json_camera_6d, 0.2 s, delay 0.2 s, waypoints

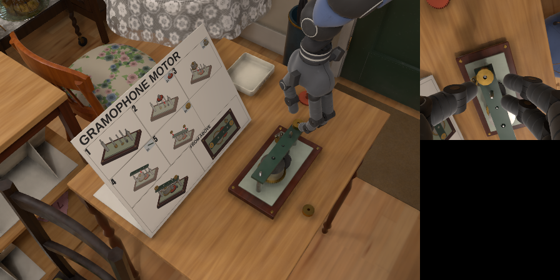R 210 -59 928, 4 59 81, 52 68 -52, 31, tips 0 -28 176, 15 26 178, -15 26 178. Base. Camera 882, -4 -58 -81
{"arm": {"position": [0.210, -0.059, 0.928], "rotation": [0.852, -0.443, 0.279, 0.521, 0.675, -0.522], "gripper": 0.031, "thumb": [0.000, -0.028, 0.176], "index": [0.015, 0.026, 0.178], "middle": [-0.015, 0.026, 0.178]}, "base": [0.000, 0.000, 0.000]}

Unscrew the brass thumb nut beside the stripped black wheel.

{"arm": {"position": [0.209, -0.067, 0.936], "rotation": [0.854, -0.441, 0.274, 0.518, 0.683, -0.515], "gripper": 0.031, "thumb": [0.000, -0.028, 0.176], "index": [0.015, 0.027, 0.178], "middle": [-0.015, 0.026, 0.178]}, "base": [0.000, 0.000, 0.000]}
